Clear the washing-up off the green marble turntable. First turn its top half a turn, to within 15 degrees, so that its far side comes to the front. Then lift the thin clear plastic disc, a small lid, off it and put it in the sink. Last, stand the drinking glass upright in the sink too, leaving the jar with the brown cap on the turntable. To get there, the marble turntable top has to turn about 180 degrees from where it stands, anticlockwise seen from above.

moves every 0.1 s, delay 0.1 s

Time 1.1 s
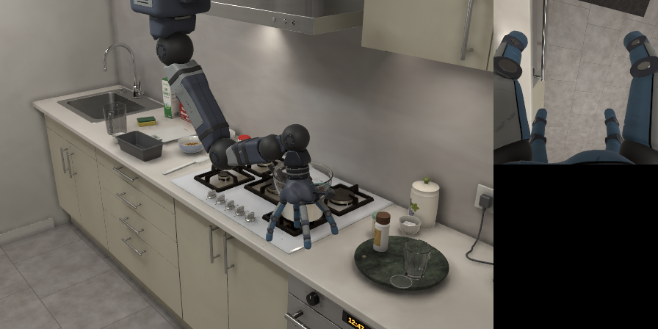C523 R535686561507597478400505492150t500414647i586500647m500586647r414500647e484652614

hold
R500499501500500499500t500504500i496500500m500496500r504500500
R500498504500501497500t500507500i493500500m500493500r507500500
R498497509500502494500t500510500i490500500m500490500r510500500
R496495515499502491500t500510500i490500500m500490500r510500500
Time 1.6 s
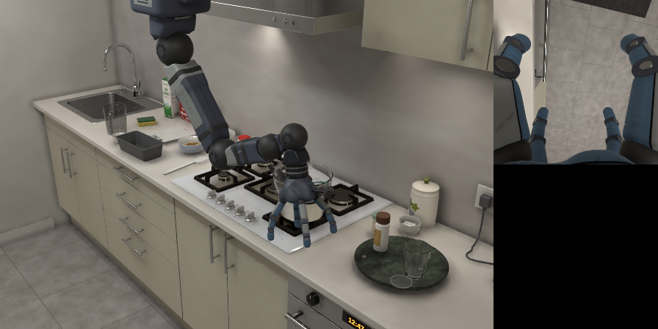C523 R535686562510597478401509493144t500420647i580500647m500580647r420500647e484653615

R492493521497501489500t500509500i490500500m500490500r510500500
R487491526495499487500t500507500i490500500m500490500r510500500
R480488529493499487500t500505500i489500500m500489500r511500500
R474486530491499487500t500505500i489500500m500489500r511500500
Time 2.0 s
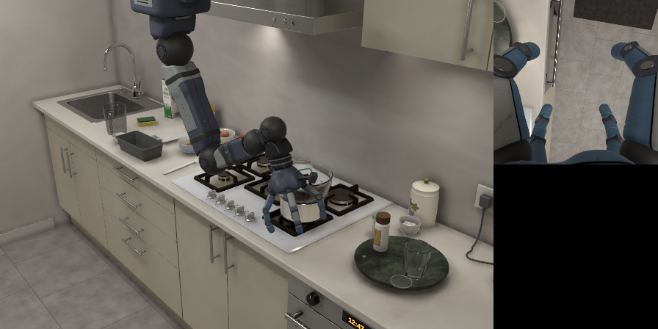C523 R531682572527592473404526493121t500431647i568500647m500568647r432500647e475660625

R474486528491500488500t500506500i489500500m500489500r511500500
R476486525492500490500t500507500i489500500m500489500r511500500
R483488518493500493500t500508500i489500500m500489500r511500500
R489492512495500495500t500508500i496500500m500496500r504500500
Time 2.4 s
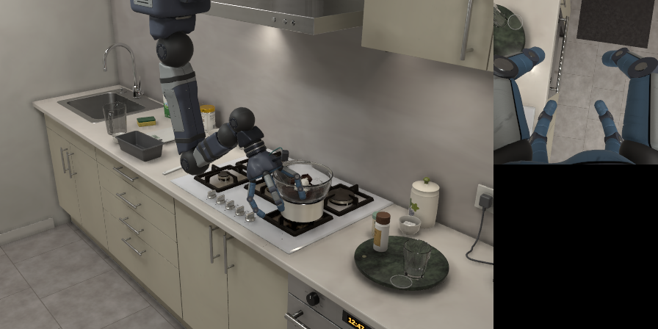C523 R521675583541582461409540488100t500438647i555500647m500555647r445500647e460668640

R495495505t500509500i495500500m500495500r505500500
R498498502t500509500
Rt500499499i497500499m500497499r503500499
Rt500507499i485500497m500485497r515500497
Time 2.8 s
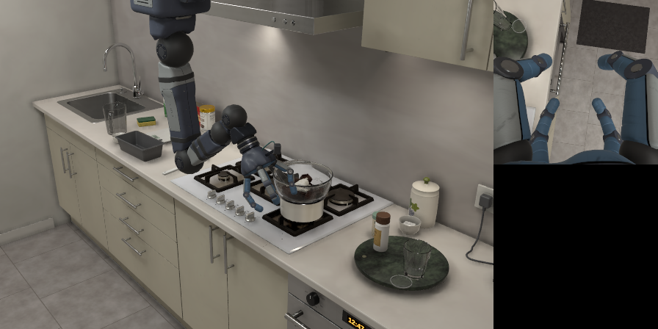C523 R519673585544580459411543487084t500449647i549500647m500549647r451500647e455669644

Rt500502500i499500500m500499500r501500500
Rt500506500i495500500m500495500r505500500 B501499502
Rt500501500i507500501m500507501r493500501 B504496507
B508492513
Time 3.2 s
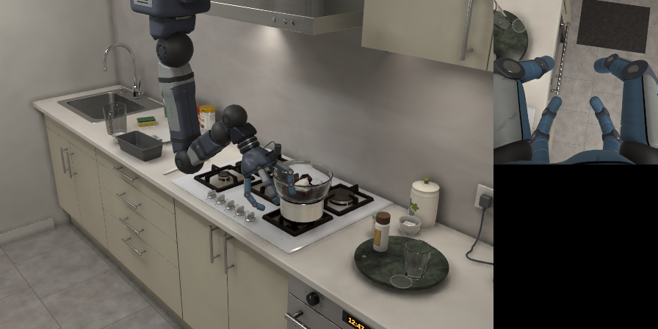C523 R519674585544580459410543487075t500452647i543500646m500543646r457500646e455669644

B513488520
Ri502500500m500502500r498500500 B517485527
B521481534
B525477540
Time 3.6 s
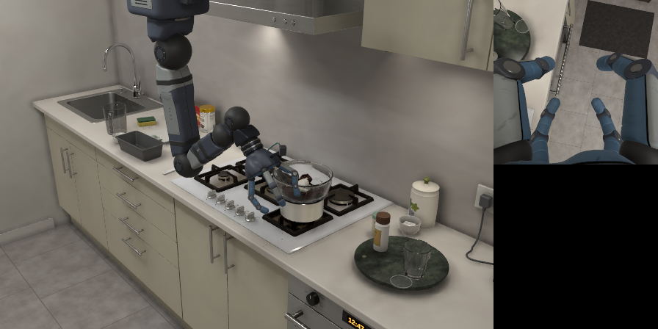C523 R523674582547580462412542481079t500452646i548500646m500548646r452500646e455669638

B529474546
B532472551
B536469556
B539466561
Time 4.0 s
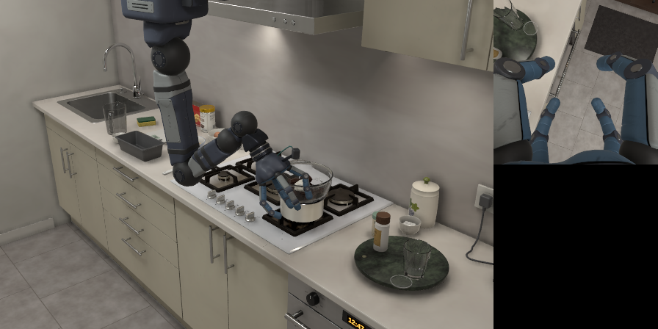C523 R533674575552580470416542466079t500452646i548500646m500548646r452500646e457669617

B542464566
B545462571
B547460574
B549458577
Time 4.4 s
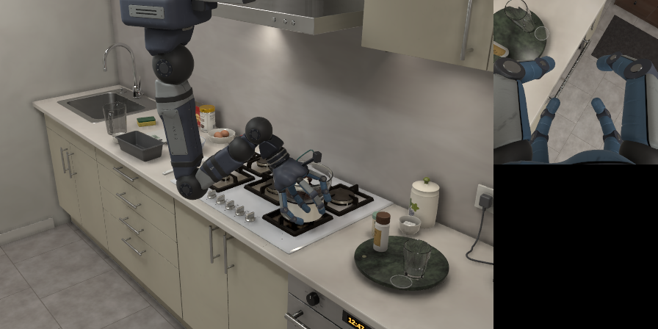C523 R545674570557580480424542451079t500452646i548500646m500548646r452500646e461669601

B551457579
B553456581
B554456583
B554455584
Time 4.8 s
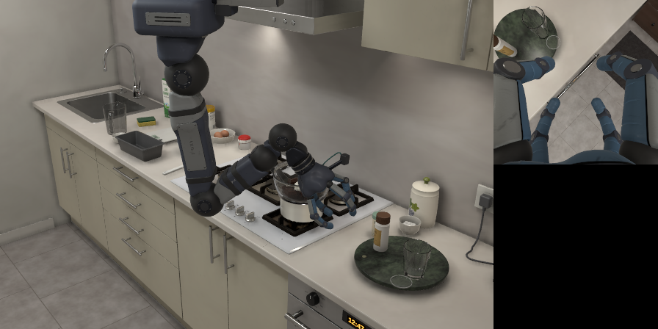C523 R562674566560580494437542434079t500452646i548500646m500548646r452500646e473669576

B554455585
B554455585
B554455584
B554456582
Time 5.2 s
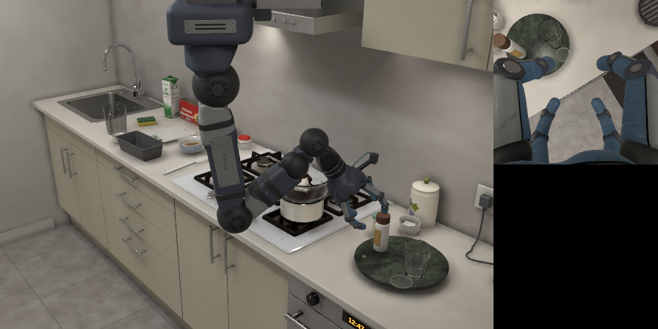C523 R580674567559580510456542421079t500452646i548500646m500548646r452500646e492669554

B552457580
B550458578
B548459576
B547461573
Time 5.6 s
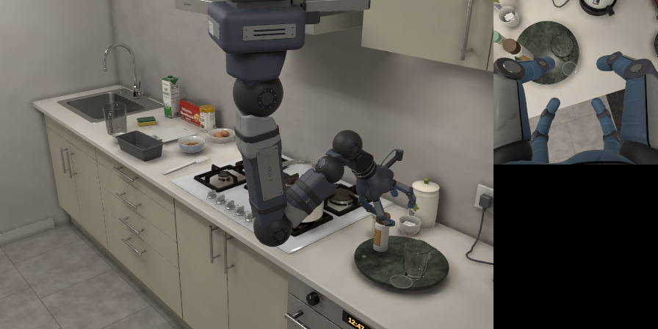C523 R597674572555580524477542412079t500452646i548500646m500548646r452500646e515669538

B544463569
B541465564
B537467559
B534470554
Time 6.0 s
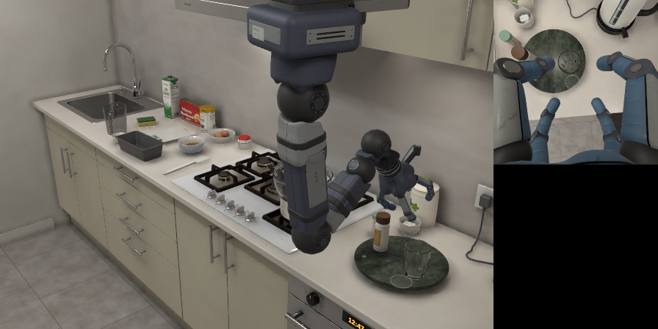C523 R611674581548580536497542409079t500452646i548500646m500548646r452500646e542669528

B531473549
B527476543
B523479537
B519482531
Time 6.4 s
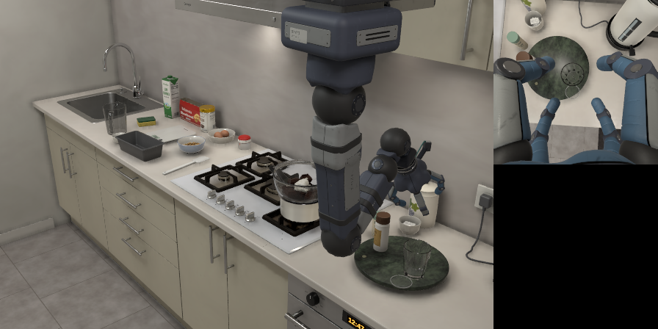C523 R618674586544580541508542410079t500452646i548500646m500548646r452500646e554669526

B515486525
B511490518
B507494511
hold
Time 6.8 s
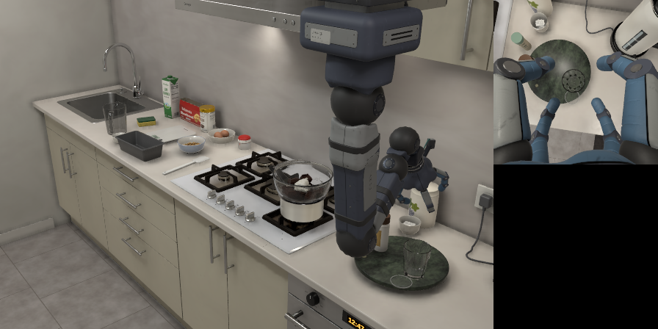C523 R622674590541580544514542411079t500452646i548500646m500548646r452500646e563669525

hold
hold
R500502500
R500507500e500507500
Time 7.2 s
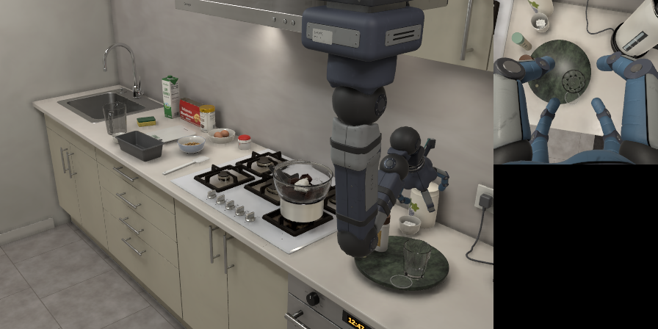C523 R622674590541580545514543411079t500452646i548500646m500548646r452500646e563669525

R500515500e501516501
R500522500e500522500
R500526500e498522497
R500525500e497521497
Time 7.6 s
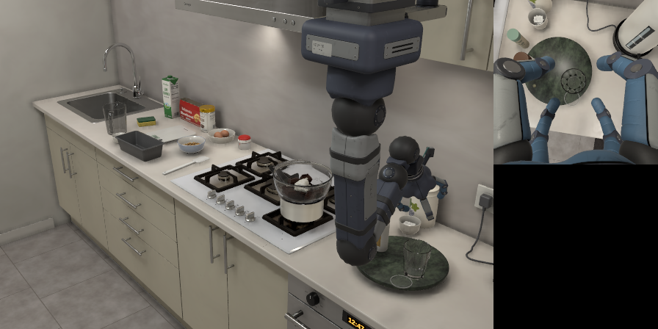C523 R622681590540580544514543411079t500452646i548500646m500548646r452500646e563674525

R500521500e499520499
R500519500e500520500
R500519500e500520500
R500520500e500520500
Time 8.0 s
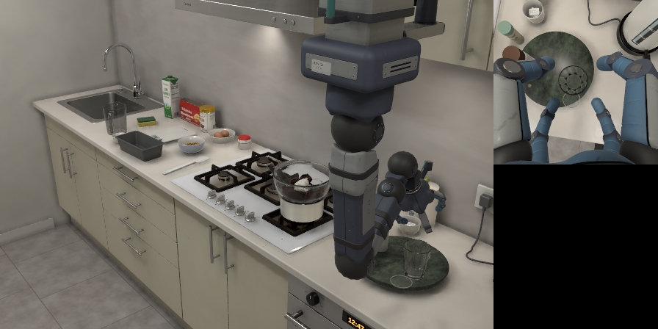C523 R622692590540580544514542411079t500452646i548500646m500548646r452500646e562685524

R500520500e500520500
R500519500e501520501
R500514500e504520504
Re504512504
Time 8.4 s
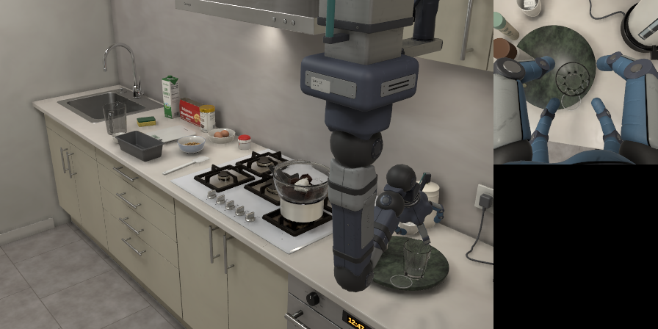C523 R622699590540580544514542411079t500452646i548500646m500548646r452500646e562692524

hold
hold
hold
hold
R498502504500499500500t500501500i499500500m500499500r501500500
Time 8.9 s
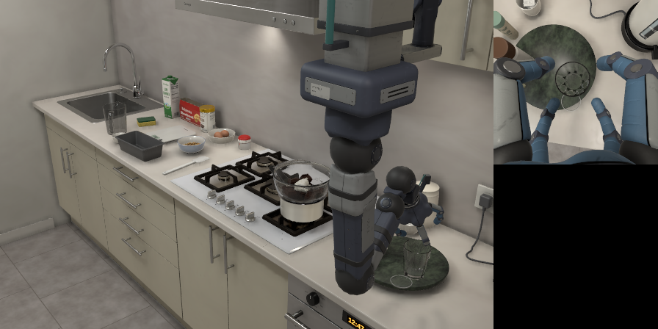C523 R622700590540580545514543411079t500452646i548500646m500548646r452500646e563695525

R494503508500497499500t500505500i495500500m500495500r505500500
R489505515501494498500t500508500i492500500m500492500r508500500
R483508520502491498500t500510500i489500500m500489500r511500500
R478511525502488498500t500511500i488500500m500488500r512500500
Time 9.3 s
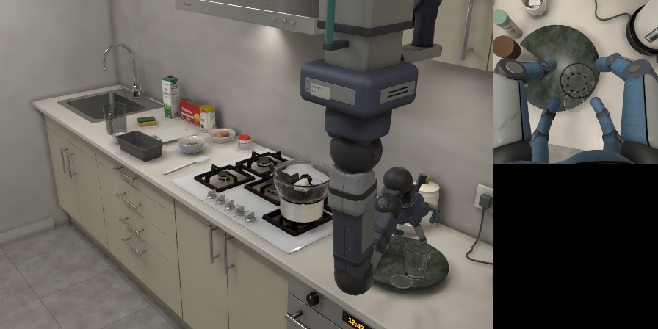C523 R619701594540579547519543412072t500457646i544500647m500544647r456500647e563695525

R475515527502487497500t500511500i488500500m500488500r512500500
R473519526502487497500t500511500i488500500m500488500r512500500
R471522522502487497500t500511500i488500500m500488500r512500500
R473524516502488496500t500511500i488500500m500488500r512500500
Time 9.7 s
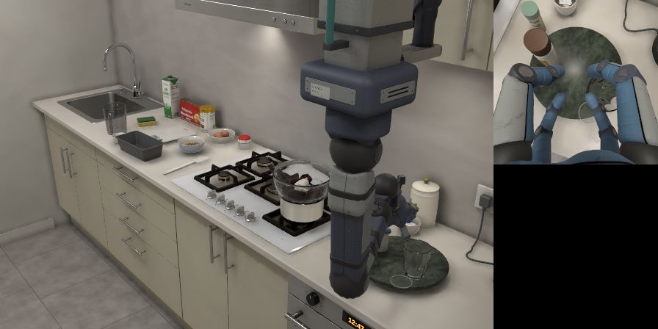C523 R607709606532576556539544419041t500472647i529500647m500529647r471500647e558696521

R475526512502489497500t500512500i488500500m500488500r512500500
R480528505501492497500t500504498i493500497m500493497r507500497
R486529497501497496500t500501500i499500500m500499500r501500500
R492529488499502495500t500501500i498500500m500498500r502500500
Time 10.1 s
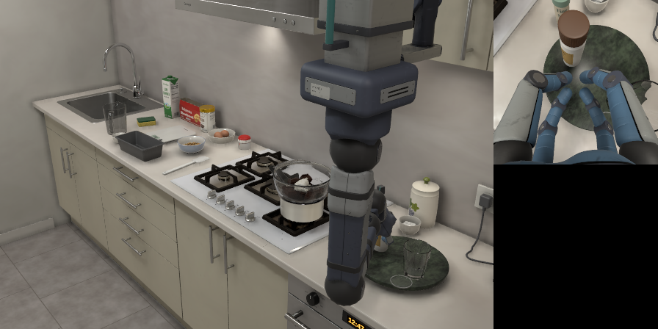C523 R598720610528573562552543426018t500483646i517500646m500517646r483500646e555695512

R497527479497506495500t500503501i498500501m500498501r502500501
R500523476496508497500t500504500i496500500m500496500r504500500
R499521479495507498500t500510495i484500492m500484492r516500492
R498519487496505499500t500501500i499500500m500499500r501500500
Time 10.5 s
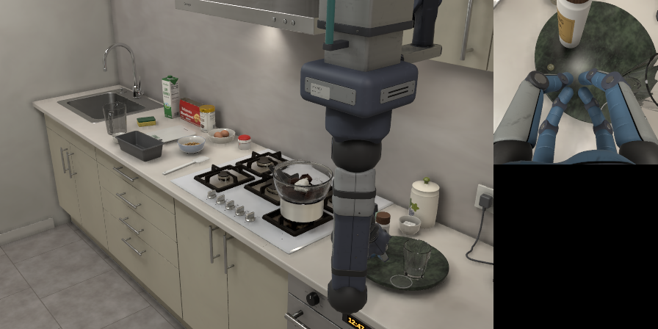C523 R597730603536574557549538421015t500485646i516500646m500516646r484500646e556695507

R497519493497503500500t500504498i494500497m500494497r506500497
R498517498t500503499i496500498m500496498r504500498
R500513501t500499500i500500501m500500501r500500501
R500509501t500504498i493500497m500492497r507500497
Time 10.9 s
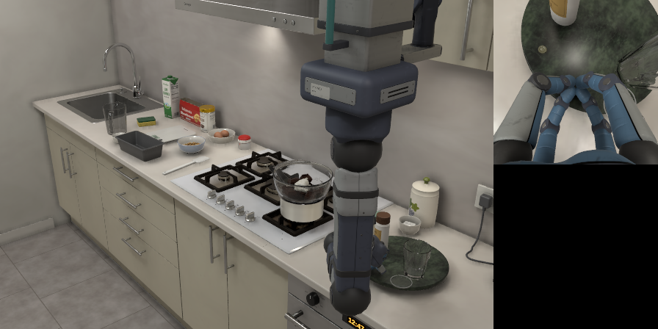C523 R596737599539576552545534417004t500489644i509500644m500510644r491500644e557695506

R500505500t500497502i504500502m500504502r496500502
R500502500i504500502m500504502
Rr494501503
Rr494501503
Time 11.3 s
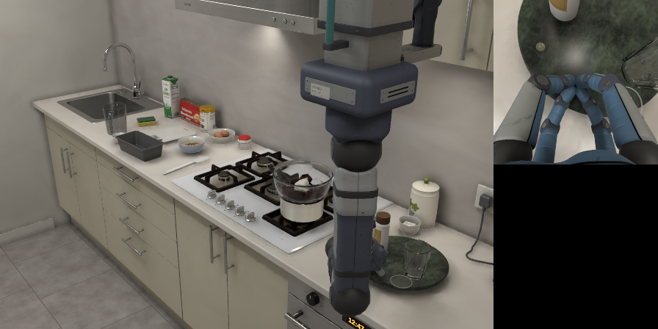C523 R596740600539576552545534417009t500487646i512500646m500512645r491499644e557694505

Rm500503501r493501503
Rr492502503
R501502498499500500500m500504501r491502504
R503501495r490502504
R508501489m499504502r490502505
R514501484499500501500r489503505
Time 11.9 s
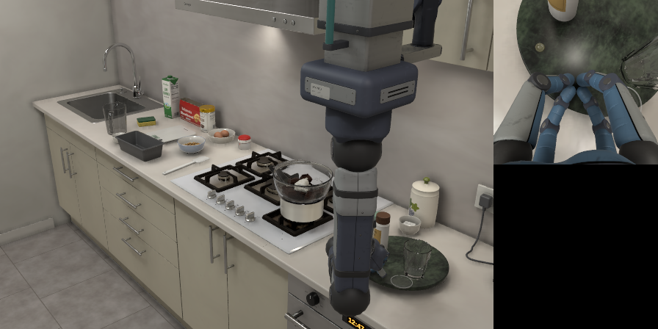C523 R596740599539576552545533417011t500486646i513500646m500514646r490499645e557694505

R519501480
R524501479r490504504
R527502480499499501500r490504504
R529502483498498501500m500500501
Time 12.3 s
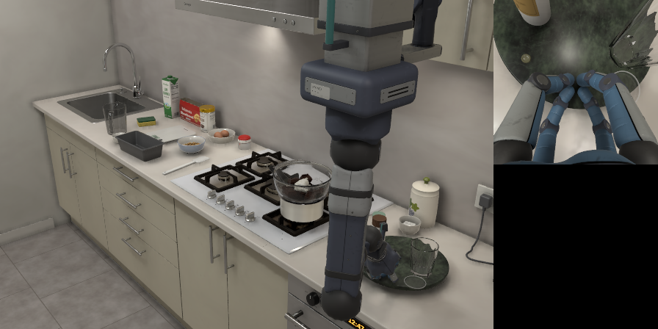C523 R604739592538577551545533417013t500486646i513500646m500515647r487499646e550693500

R531502486r490504504
R533503489499498501500r489504504
R534503493498497501500m500499499
R534503497498497501500
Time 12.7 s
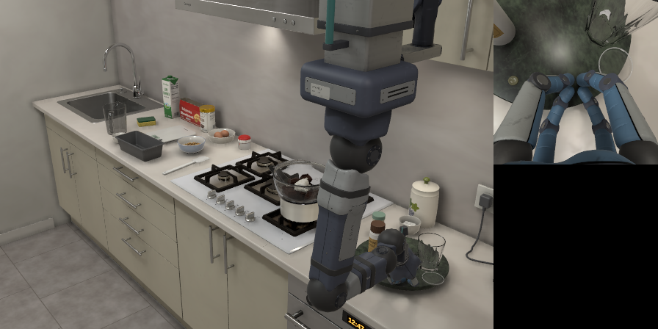C523 R617739586536578551547533418013t500486646i513500646m500515648r487499646e545694511

R534502501498496501500r489505504
R533502504498496501500r489506504
R533502509498495501500r489507505
R531502513498494501500
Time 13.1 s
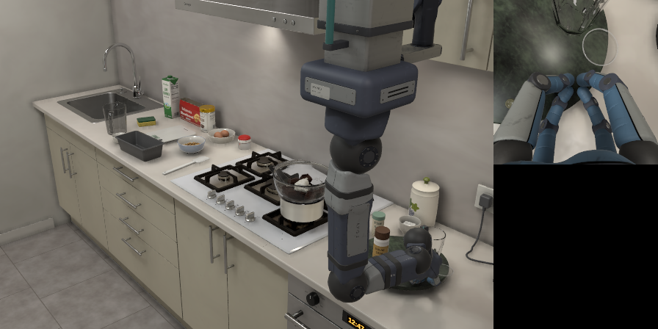C523 R632739587533579552551532420012t500486646i513500646m500514647r486498646e560695520

R530502517498494501500r489508504
R526503519498494501500
R523503522498493501500r489509504
R521502525498492500500
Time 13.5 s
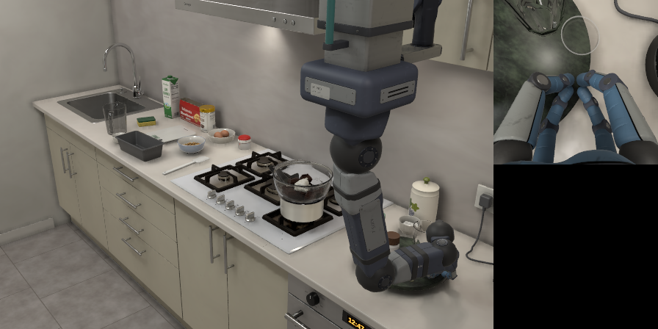C523 R644739595527580553557531424012t500486646i513500646m500514647r487498647e577693526

R518502528499491500500r488510504
R514502530499490500500
R510502531498490500500r489510504
R507502532498489500500r489511504
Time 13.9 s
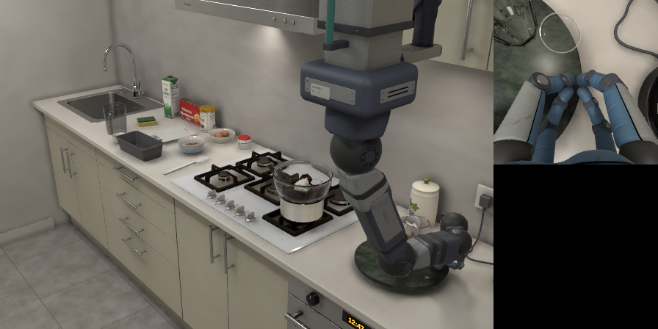C523 R652739609518581555568530433012t500486646i513500646m500514647r486499647e594685537

R502503532498488500500
R499503532498488500500
R495503532498487500500r490510503
R491503531499486500500
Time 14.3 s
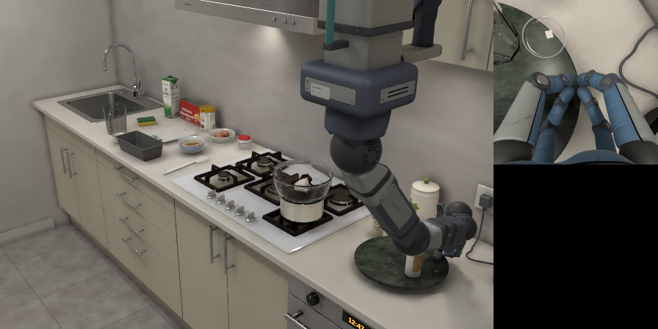C523 R652739622510583556577529443012t500486646i513500646m500514647r486500647e601678544

R489503528499486500500
R488503524499488499500r490507503
R490503518499490499500r490507504
R492503512499493500500r491506504
